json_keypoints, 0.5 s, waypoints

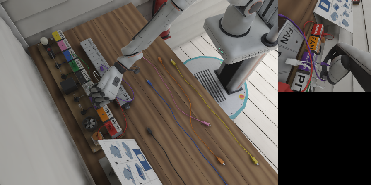R 914 152 106, 80 -22 -56, 30 95 6, 0, tips 24 52 154, 26 80 157, 9 65 89, -15 62 79, -32 59 72. Base. Camera 864 703 1119, -15 -44 -89, -94 34 0
{"arm": {"points": [817.8, 178.9, 172.6, 910.8, 142.7, 105.3, 916.9, 161.8, 106.5], "thumb": [23.8, 51.5, 153.7], "index": [25.7, 80.4, 157.4], "middle": [9.3, 64.5, 88.8], "ring": [-14.8, 61.8, 79.3], "little": [-31.5, 59.4, 72.0]}, "base": [0.0, 0.0, 0.000]}

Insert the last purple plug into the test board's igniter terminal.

{"arm": {"points": [817.7, 180.5, 168.1, 910.8, 144.2, 100.9, 917.0, 163.5, 102.1], "thumb": [26.2, 63.7, 148.9], "index": [28.8, 66.4, 149.7], "middle": [9.3, 64.7, 87.2], "ring": [-14.7, 62.1, 77.7], "little": [-31.5, 60.4, 70.5]}, "base": [0.0, -0.1, 0.000]}
